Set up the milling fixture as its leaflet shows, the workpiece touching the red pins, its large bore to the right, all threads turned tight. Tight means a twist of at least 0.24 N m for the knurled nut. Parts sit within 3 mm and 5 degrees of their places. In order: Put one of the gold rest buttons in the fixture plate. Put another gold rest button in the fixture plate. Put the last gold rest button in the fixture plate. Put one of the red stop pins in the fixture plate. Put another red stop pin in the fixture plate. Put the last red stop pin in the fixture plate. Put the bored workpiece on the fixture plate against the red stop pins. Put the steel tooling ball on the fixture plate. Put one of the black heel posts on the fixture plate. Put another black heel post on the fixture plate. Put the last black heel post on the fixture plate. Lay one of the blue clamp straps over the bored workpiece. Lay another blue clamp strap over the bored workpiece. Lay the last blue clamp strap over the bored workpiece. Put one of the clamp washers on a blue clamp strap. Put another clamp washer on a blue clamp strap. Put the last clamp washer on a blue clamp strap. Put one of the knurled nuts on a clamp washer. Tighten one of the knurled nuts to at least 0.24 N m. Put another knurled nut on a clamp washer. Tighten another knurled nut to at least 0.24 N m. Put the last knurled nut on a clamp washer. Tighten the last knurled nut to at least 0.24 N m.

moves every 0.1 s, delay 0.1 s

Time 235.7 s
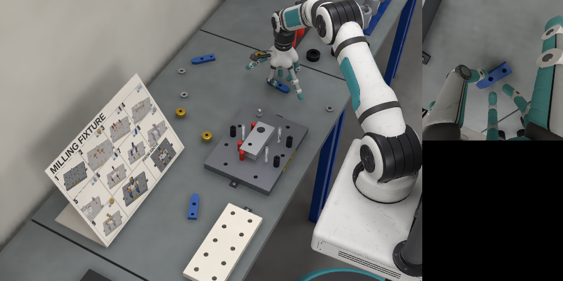C549 R551863633500600500567500574041t500471647i613463629m517523647r484523647l388463629e575740554

R501500499
R500504499
R500508499
R500510499
R500510499
R500507499
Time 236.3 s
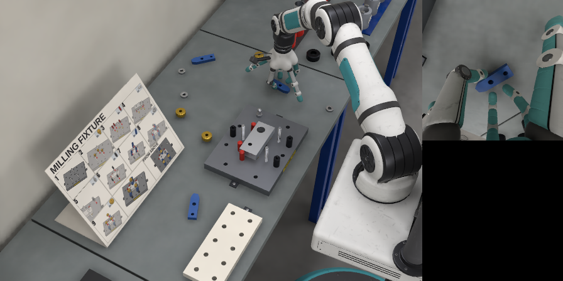C549 R551867633500600500567500574041t500471647i613463629m517523647r484523647l388463629e574743555

R500504499
hold
hold
Rt500502500m498498500r501498500
Rt500506500m496495500r504495500
Rt500509500m494493500r505492500
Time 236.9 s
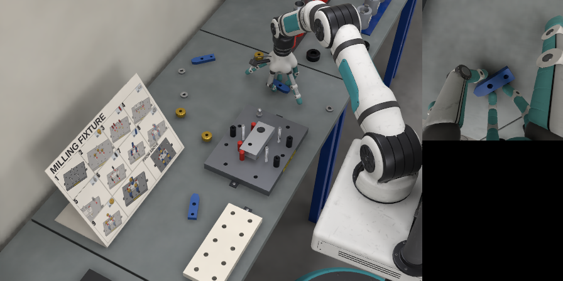C549 R551869633500600500567500574040t500472647i613463629m517523647r484523647l388463629e574744555

Rt500511500m494491500r507491500
Rt500505500m496495500r504495500
Rt500505497m497496497r503496497
Rt500514491i495502504m493489492r508489492l502501502
Rt500522486i494502505m489484488r512483487l505502505
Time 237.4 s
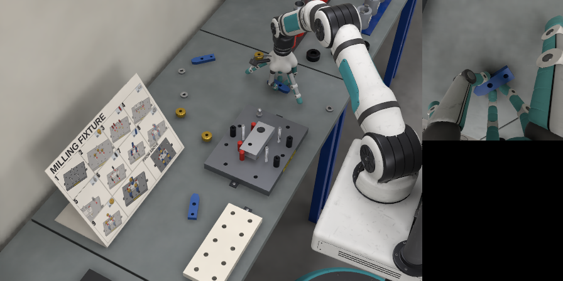C549 R551869633500600500567500574026t500479648i613463629m512517648r488517648l388463629e574744555

Rt500524485i494502505m488482488r512481487l507503507
Ri494502505m489482488l507503506
Ri494502505r510481488l507502506
Ri494502504m491482488l505502504
Rt500524485i494502504r509481488l503501502
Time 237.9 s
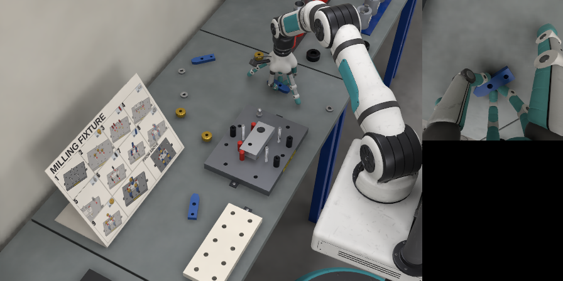C549 R551869633500600500567500574022t500480646i605466636m510516646r490516646l397467638e574744555

R501497499i494502504
R501491498i493502504m492482489
R500483497i493502504l502500501
R497470494500498500500i493502504r508481488l503501502
R494459489500497500500i494502503m492481489l504501502
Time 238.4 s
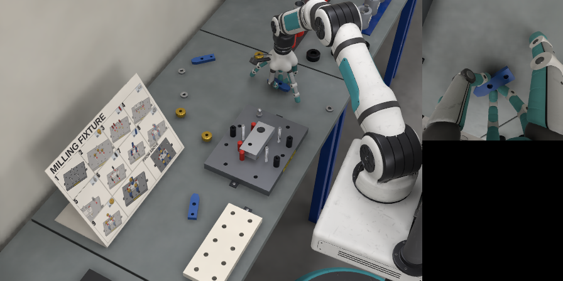C549 R551866633500600500567500574022t500480646i595469642m510516646r490516646l400468640e574742555

R490456479500497500500
R485460469500496500500
R480468461500496500500m493481489r507480488l503501502
R477476456499496500500l504501502
R476483453499496500500
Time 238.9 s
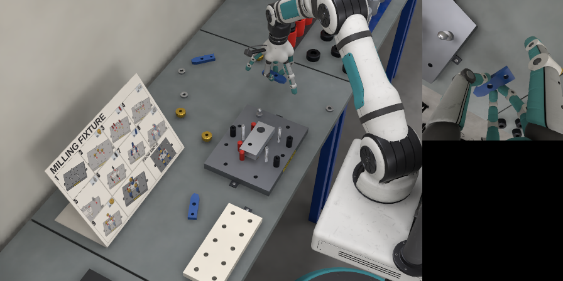C549 R544846620500600501562500579022t500480646i589471645m510516646r490516646l405469642e573722543

R476488452500497500500
R476493451500497500500m494481489l502501501
R475496451499496500500
R475497451499496500500
R475498452499496500500
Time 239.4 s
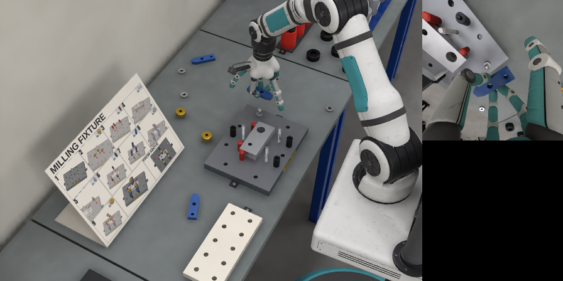C549 R530841595500600500556500583022t500480646i589471645m510516646r490516646l409470645e568710529

R476499452499496500500m494480489r506480489l501500500
R477500454500497500500
R483505465500498500500
R490510478499498501500
R496510491
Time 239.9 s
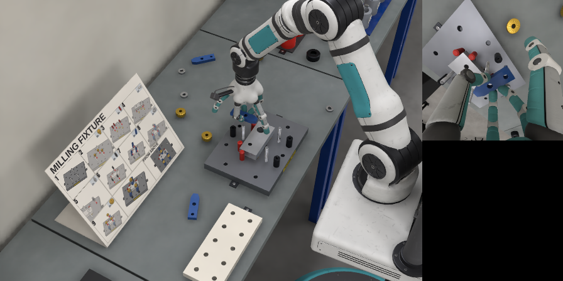C549 R517842571501600501551499586022t500480646i589471645m510516646r490516646l410471645e562705518

R500506498m495480489r505479488l501500500
R501502500500500500500
hold
hold
hold
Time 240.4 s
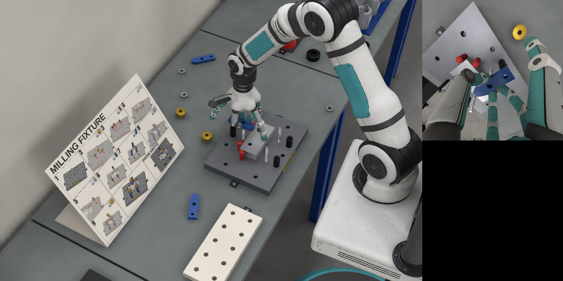C549 R516846568500600500550500587022t500480646i589471645m510516646r489515646l411471645e560706518

hold
Rt500525484m496480489r505479489
R501499501
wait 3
R502499500500499501500m497480490r504479489
R502500500499499502500
R502501501
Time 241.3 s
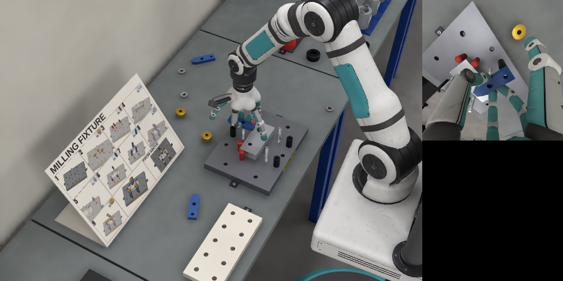C549 R516846569500600500550500587022t500480646i589471645m510516646r489515646l411471645e560706519

R502503501499499501500
R501504500
R501505499500500500500
R501505499
R501504499
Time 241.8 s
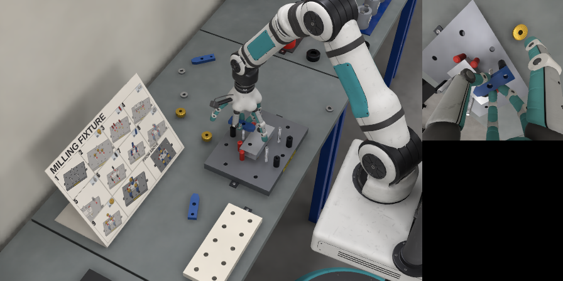C549 R516848569498600498549502587022t500480646i589471645m510515646r489515646l411471645e560707520

R501504499
R501504499m498480490r503479489
R501505499
R501505500
R501504500
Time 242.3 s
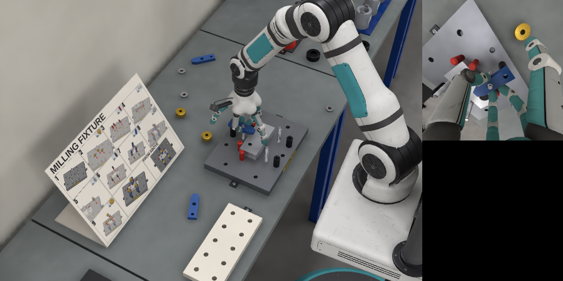C549 R516851569498600498549502587022t500480646i589471645m511515646r489515646l411471645e559709522

R501504500
R501504499
R501504499t500525483m498480490r502479489
R501503499
hold
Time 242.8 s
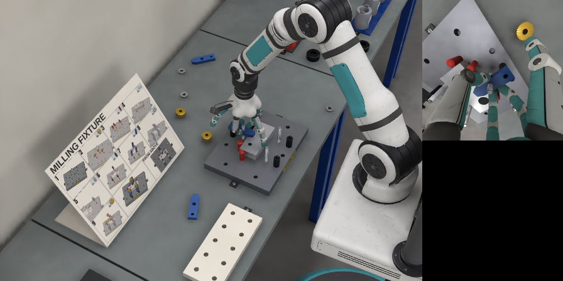C549 R516854569498600498549502587022t500480646i589471645m511515646r489515646l411471645e558710523

hold
R501499500
Rm499481491r501479490
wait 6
Rt500519489m498487494r502486493
Rt500506497m500496498r500496498
Rt500499500m501500500r499500500
Rm501501500r499500500
Rr499500500
Rt500500499m501501500r499501500
Rt500497500i502500499m503503500r497503500l498500499
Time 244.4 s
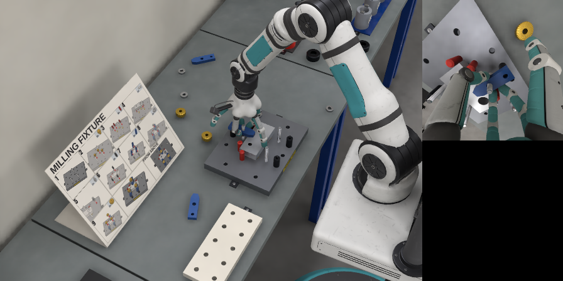C549 R516854569498600498549502587026t500477647i589471645m511517646r489517646l411471645e558710523

Rt500495500i510497495m505505500r495506500l490497495
Rt500494500i513496492l484495491
Rt500498500i513496492r497503500
R501498500i512496491l488496491
R501493499501500499500i509497493l490497492
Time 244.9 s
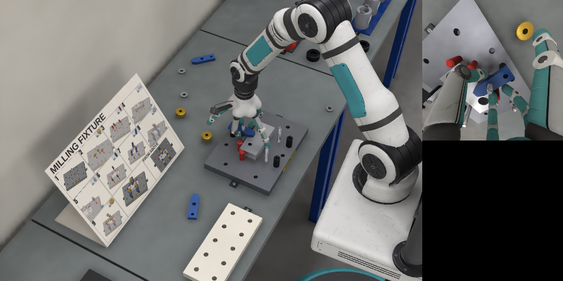C549 R516854569498600498549502587039t500472646i604467636m516522646r484522646l396466636e558710523

R500486498502501498500t500499500i507497494m501501500r499501500
R497476493501504499500t500499500i505498496
R493470487500508500500l497499498
R486479474500513500500i503499498
R479492462500516500500
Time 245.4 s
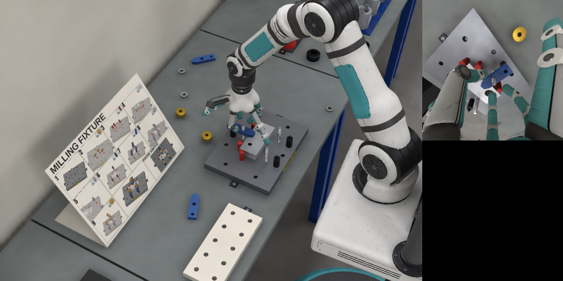C549 R514844565500600500556500583041t500471646i612464630m517523646r483523646l388464630e560705517

R476499457500518500500
R475499457500519500500
R476499457499519500500
R476499458499519501500
R477499458500519501500
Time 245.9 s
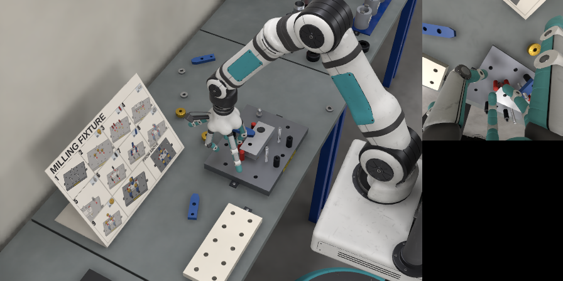C549 R500843542501600500581499559041t500471646i613463629m517523646r483523646l387463629e555702506

R477500458500519500500
R476501458499519500500
R476504458499519501500
R477510459500519501500
R479517462500518500500
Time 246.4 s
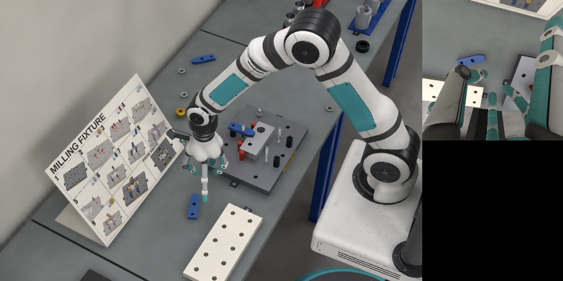C549 R486845519500600501597500526041t500471646i613463629m517523646r483523646l387463629e548703496

R483527469499518500500
R488533478499517501500
R495531488500513501500
R499524496500508501500
R501515500
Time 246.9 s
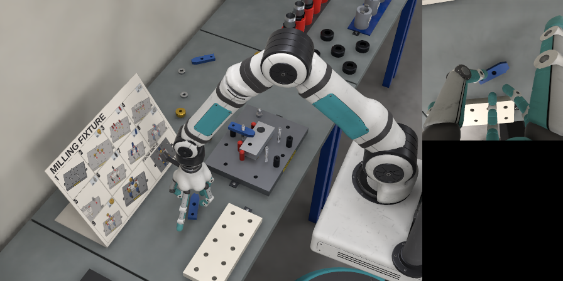C549 R479860507501600501600499497041t500471646i613463629m517523646r483523646l387463629e536712492

R501507501
hold
R501500500
hold
hold
R501503501
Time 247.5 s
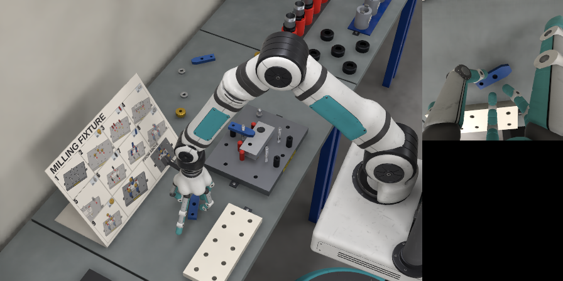C549 R479864507500600500600500496041t500471646i613463629m517523646r483523646l387463629e533715492

R501508502
R501510502
R502510501
R502508500
R501504500
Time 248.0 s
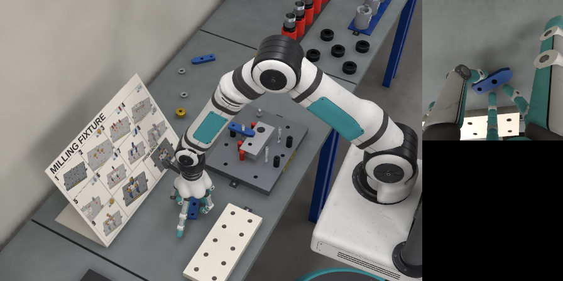C549 R479868507500600500600500496041t500471646i613463629m517523646r483523646l387463629e531718493

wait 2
Rt500501500m499499500r501499500
Rt500505500m497497500r503496500
Rt500508500m495494500r505494500
Rt500511500m494492500r506492500
Rm495493500r505493500
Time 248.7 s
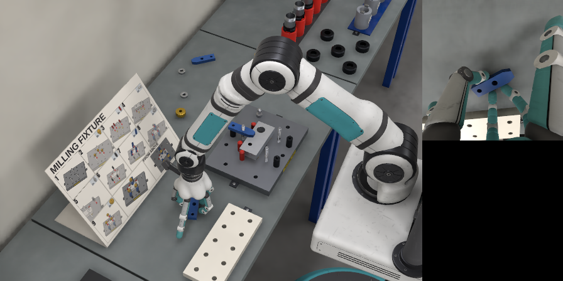C549 R479869507500600500600500496031t500477647i613463629m514519647r486519647l387463629e530719493

Rt500506496i499500501m497496497r503496497l502500501
Rt500514490i496501503m493489491r507491492l504501504
Rt500522484i493502506m489483486r511485487l506502505
R501499501m490484489r510485489l506502505
Rt500522487i494502505r508484491l506502505
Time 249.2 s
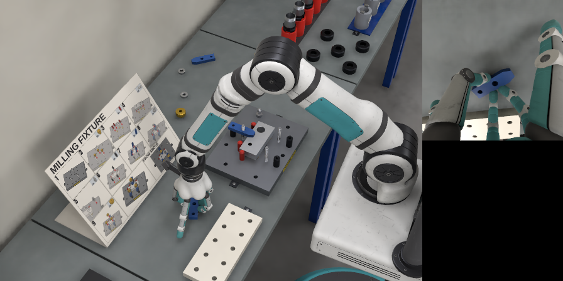C549 R479869507500600500600500496023t500480645i608465633m510517644r491516644l391465633e530719493

Ri494502505m492484491r507484491l506502505
Rt500521487i494502505m493484491l506502504
Ri494502504l506502504
R501497500l506502504
R501493500i498501501r506483491l507502504
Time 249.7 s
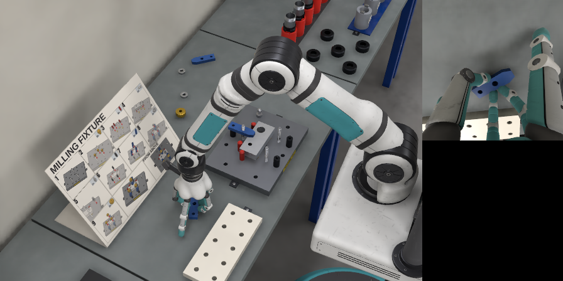C549 R479869507500600500600500496023t500480645i600467640m510517645r490516645l400467639e530719493

R502487501500498500500i496502502m494483491l507502504
R504476503500492500500i495502503l505502503
R507465505500487500500i495502503l504502502
R514461509500485500500i495501502r506483490l503501502
R521462513499483500500
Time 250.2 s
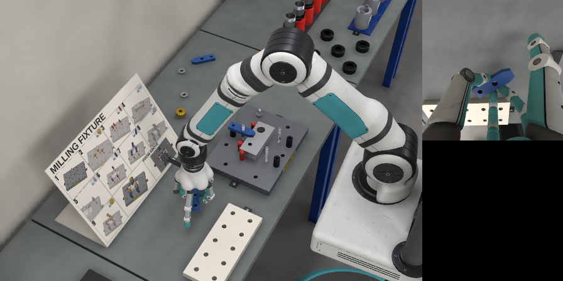C549 R481858508500600500600500510023t500480645i594470643m510516645r490516645l408470644e536713492

R527468518499482500500i497501501l502501501
R532474521500483500500i498501501r505483490l501500500
R535480524500483500500
R537485525500482500500m495483490l501500500
R538490526500482499500
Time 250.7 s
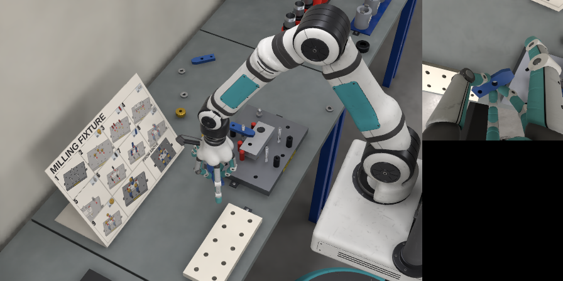C549 R497843519499600500591501541022t500480645i590471645m510516645r490516645l410471645e552700494

R538492526501483499500
R539495526501483500500t500522486m496483491r504482490
R539497526500482500500
R539498526500482499500
R538498526500482499500
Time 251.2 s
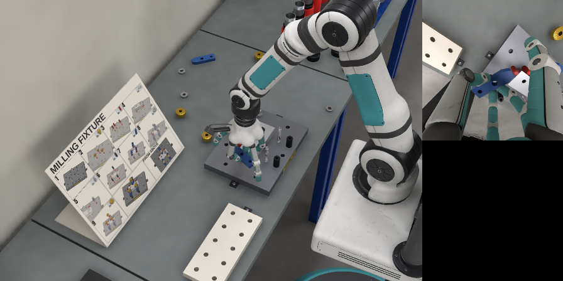C549 R518841533499600500572501569022t500480645i589471645m510516645r490515645l411471645e564695498

R538500525500483500500
R536501523501484500500
R527506516501487499500
R515510510500491499500m497482491r503482491
R506509504
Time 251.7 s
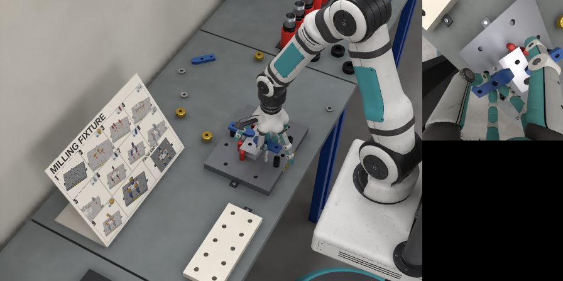C549 R535843544500600500550500587022t500480645i589471645m510516645r490515645l411471645e572694504

R502505501501499500500
hold
R501500499
hold
Rm498482492r502482491
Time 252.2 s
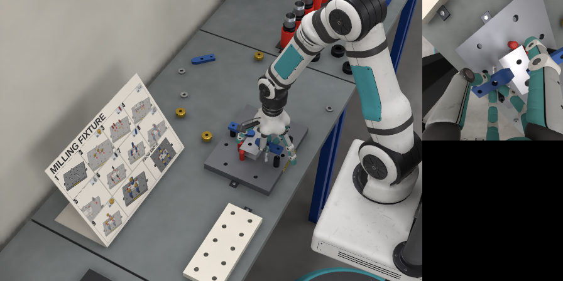C549 R536845544500600500548500588022t500480645i589471645m511516645r490515645l411471645e570695506

hold
R501499501499500501500
R501500502498499503500
R502503502
R502504501
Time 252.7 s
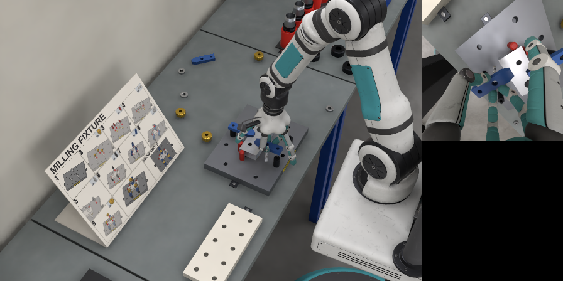C549 R536846545498600498547502588023t500480645i589471645m511516645r490515645l411471645e570695507

R501505500
R500505499
R501504499
R501504500m499482491r501482491
R501504500
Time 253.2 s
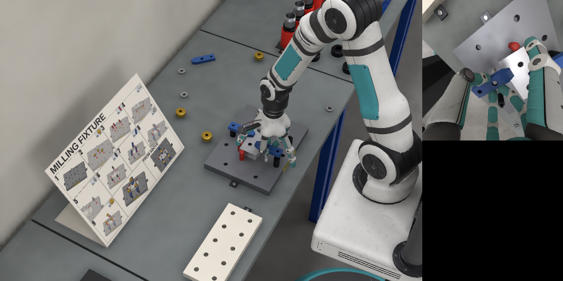C549 R536849545498600498547503588023t500480645i589471645m511516645r489515645l411471645e569697509

R501504500
R501504500
R501505500
R501505500
R501504500
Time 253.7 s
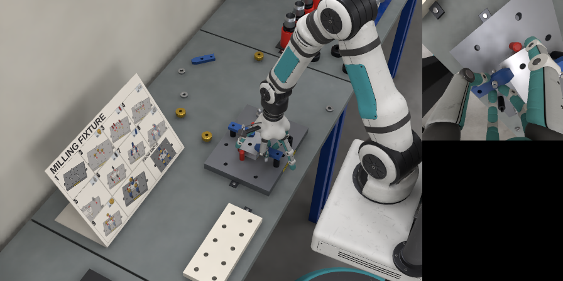C549 R536852545498600498547503588023t500480646i589471645m511516645r489515645l411471645e567698511

R501504500r500482492
R501504499
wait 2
R501499500
Rt500523485m500482492
hold
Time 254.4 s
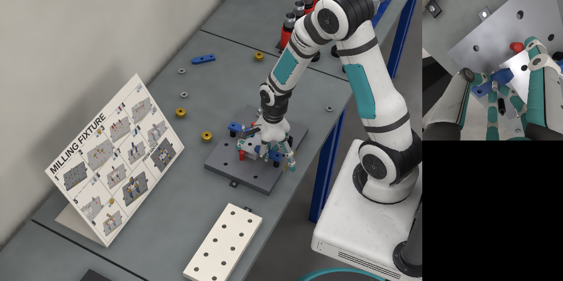C549 R536854545498600498547503588023t500479646i589471645m511515645r489515645l411471645e566700513

hold
Rt500520488m500485494r500485494
Rt500509496m500494498r500494498
Rt500499500m500500499r499500500
Rm501500500
Rm501500500r499500500
Rt500500499m501500500r499501500
Rt500499500m502502500r498502500
Rt500498500m503502500r497502500
Rt500498500m503502500
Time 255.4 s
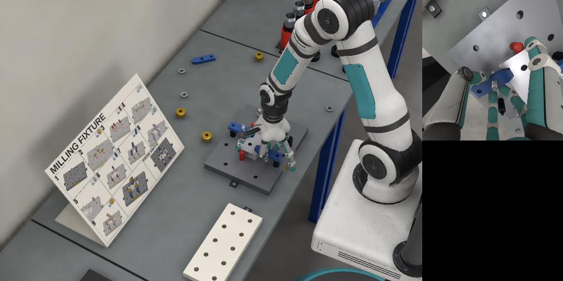C549 R536854545498600498547503588027t500476646i589471645m511517645r488517645l411471645e566700513

Ri502500499l498500499
Rt500499500i512496493m502502501r499503501l488496493
R501496499501500499500t500499500i516495491m501502501r499503501l484495491
R501491499501500498500i515495490m501502501r499503501l484495490
R501478500501500498500t500499501i512496491m501502501l486496490
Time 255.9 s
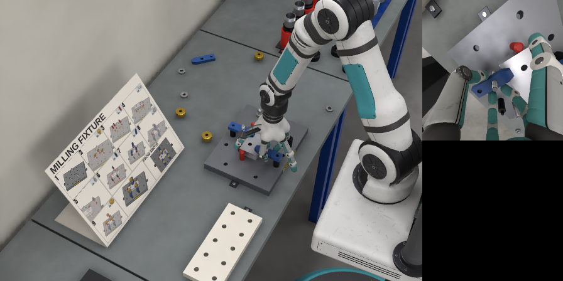C549 R536854545498600499547502588034t500474646i598468640m515520646r486520646l402468641e566699512

R500466502i508497493r499501500l491497492
R493463511i507498494
R484469523r499501500l498499498
R482484526i502499498l496499496
R486499521l496499496
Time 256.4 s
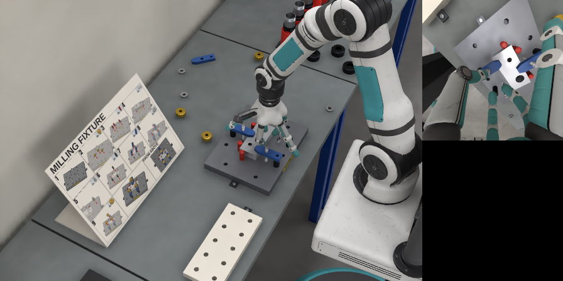C549 R532838550500600500547500588037t500473647i612464630m516522647r484522646l391465633e572694505

R492506512
R498506505
R501503500l498499498
hold
hold
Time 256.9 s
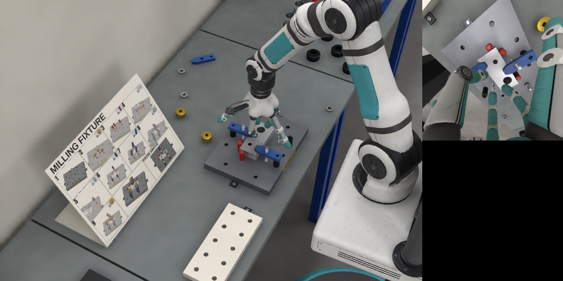C549 R528840556500600499547500588038t500473647i612463629m516522647r484522646l391465633e569697509

Rl496499496
hold
B503495500
Rl498499498 B508484500
B514471500
B519460500
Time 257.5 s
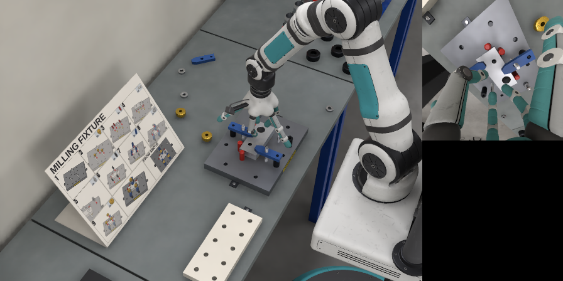C549 R528839558500600500547500588038t500473647i612463629m516522647r484522646l390465632e569697512

Rl496499496 B523452500
R500500501 B526447500
B527446499
B525449499
B522455500
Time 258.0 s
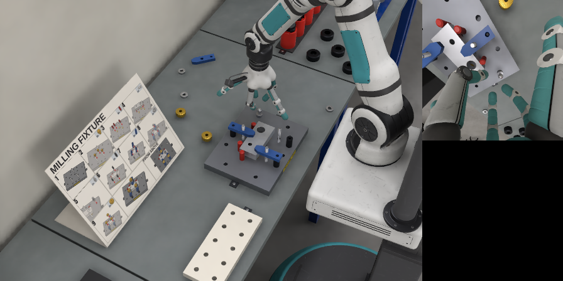C549 R528840588500600500548500588038t500473647i612463629m516522647r484522646l390464632e569697541

B518464500
B512475500
B506487500
hold
hold
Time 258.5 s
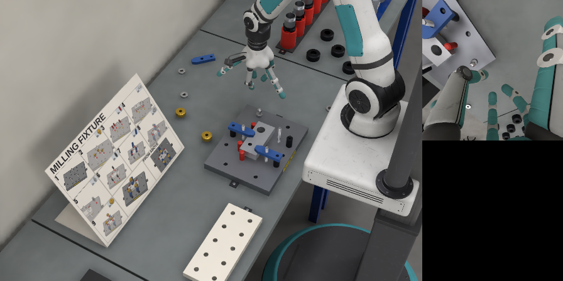C549 R528840608500600499548501588038t500473647i612463629m516522647r484522646l390464632e569696560

hold
hold
R499500503500495500500
R498499505500488500500t500498500m501501500r499501500
R495499508500479500500
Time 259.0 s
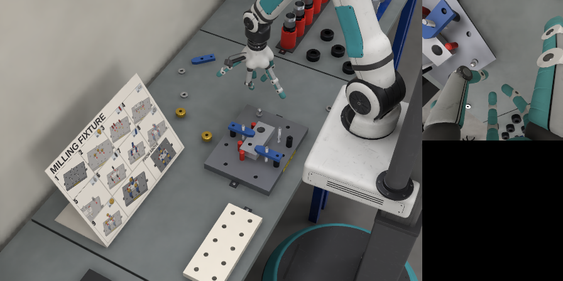C549 R528840607500600500545500589038t500473647i612463629m516522647r484522646l390464632e569697560

R493499511500471500500
R491499514500466500500m501501500
R491499514500464501500
R490500514500464501500
R490499515500464500500
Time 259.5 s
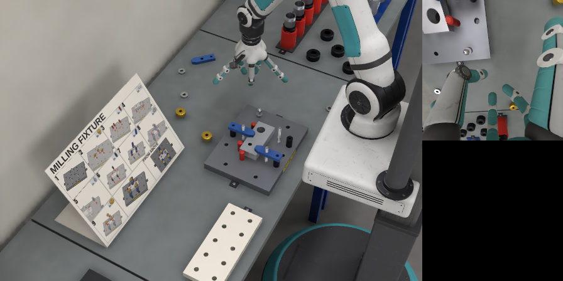C549 R524840613500600500492500600041t500471647i612463629m517523647r483523646l390464632e566699563

R491499515500463500500
R491499515501463500500
R491500514501464500500
R490499514500464500500
R490499514500463500500
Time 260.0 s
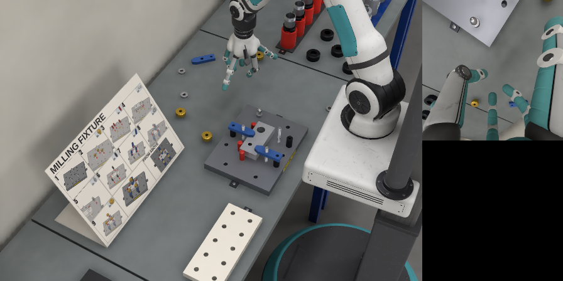C549 R518840622500600500431500572041t500471647i612463629m517523647r483523646l390464632e563703568

R490499515500463501500
R491499515500464501500
R491499515500464500500
R491499514500463500500
R490499514501463500500
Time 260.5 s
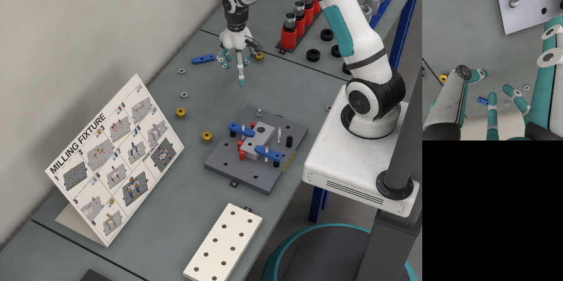C549 R512840630500600499401500511041t500471647i612463629m517523647r483523646l390464632e560708572

R490499514501464500500
R490499514500464500500
R491500514500464500500
R491499515500463501500
R490499515500463501500
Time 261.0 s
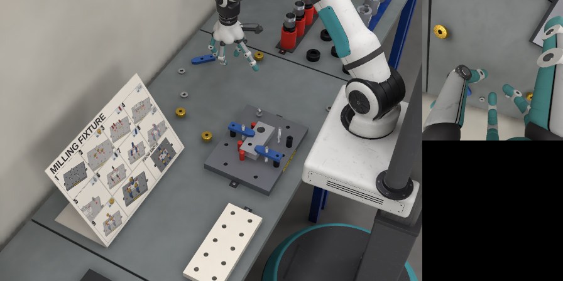C549 R507840638501600500416500445041t500471647i612463629m517523647r483523646l390464632e557713577

R490499514500464500500
R490500514501464500500
R491500514501463500500
R491500514500463500500
R490501514500464500500
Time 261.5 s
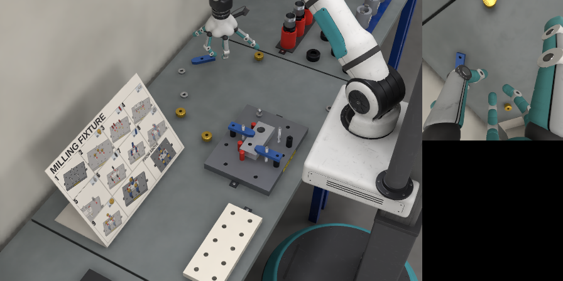C549 R501840646500600500471500404041t500471647i612463629m517523647r483523646l390464632e554720581

R488503518500466501500
R485505522500469501500
R481511528500481500500
R477518532501493500500
R479529530
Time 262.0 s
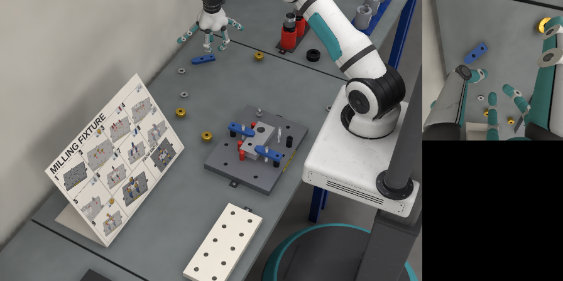C549 R493843658501600499527499404041t500471647i612463629m517523647r483523646l390464632e549733588

R483537524
R490537514
R496530505
R500518501
R501509500
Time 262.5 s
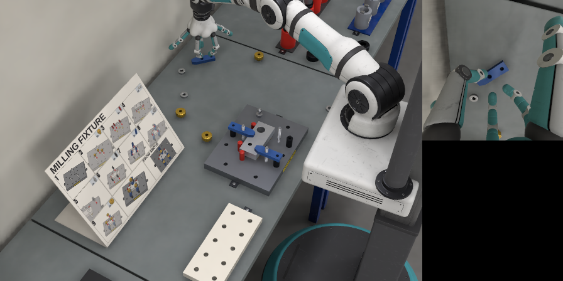C549 R485861669501600500528499404041t500471647i612463629m517523647r483523646l390464632e544760595

R501503499
hold
hold
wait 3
R500499498
hold
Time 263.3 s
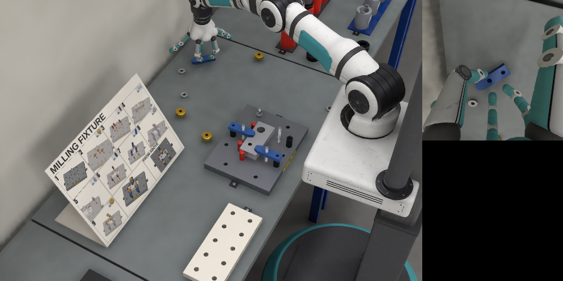C549 R485864669500600500528500404041t500471647i612463629m517523647r483523646l390464632e544761595

hold
hold
R500502499
R499507498499500501500
R500510497
